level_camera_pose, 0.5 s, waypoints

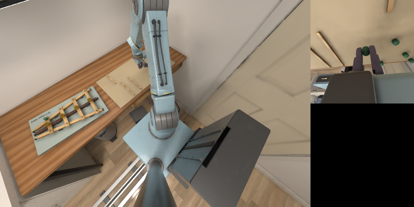R -120 597 608, 0 100 0, 64 0 76, 16. Base. Camera 1546, 0 90 44, 100 0 0
R470649402500600500564500576016 B500500500

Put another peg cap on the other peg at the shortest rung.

R445644379500600500564500576000
